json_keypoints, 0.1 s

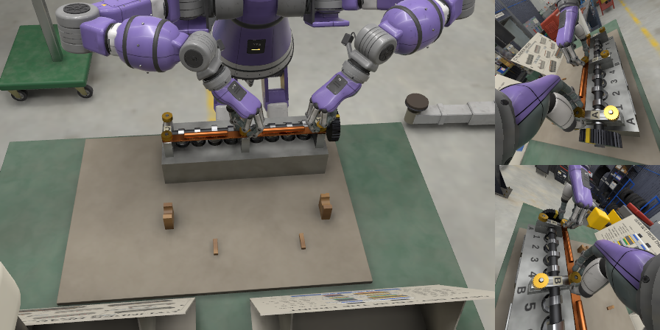R 424 -64 159, 0 0 -100, 53 85 0, 23, tips 14 28 124, 24 68 125, 6 65 125, -10 41 58. L 417 124 159, -1 0 -100, -47 88 0, 23, tips 15 -28 125, 24 -65 125, 7 -68 126, -10 -40 66. Base. Camera 1261 -134 1001, -65 6 -76, 8 100 1
{"right": {"points": [424.6, -63.8, 279.2, 412.8, -82.5, 159.3, 435.4, -45.8, 159.1], "thumb": [14.0, 28.4, 124.0], "index": [23.6, 67.6, 125.0], "middle": [6.3, 65.4, 124.8], "ring": [-10.3, 41.1, 57.7]}, "left": {"points": [418.0, 123.5, 279.4, 407.2, 142.7, 159.5, 427.6, 104.6, 159.3], "thumb": [14.9, -28.0, 124.7], "index": [23.5, -64.7, 125.5], "middle": [6.8, -67.7, 126.2], "ring": [-9.9, -39.9, 65.5]}, "base": [0.0, 0.0, 0.000]}

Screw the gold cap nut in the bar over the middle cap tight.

{"right": {"points": [426.2, -63.7, 279.1, 422.2, -85.9, 159.2, 429.5, -42.6, 159.0], "thumb": [14.6, 29.5, 123.7], "index": [24.6, 67.6, 125.0], "middle": [6.3, 66.5, 124.8], "ring": [-10.3, 41.3, 57.6]}, "left": {"points": [418.0, 123.6, 279.4, 406.1, 139.9, 159.5, 428.7, 107.4, 159.3], "thumb": [14.5, -29.5, 124.9], "index": [23.5, -63.7, 125.5], "middle": [5.8, -64.7, 125.2], "ring": [-9.9, -40.0, 66.3]}}
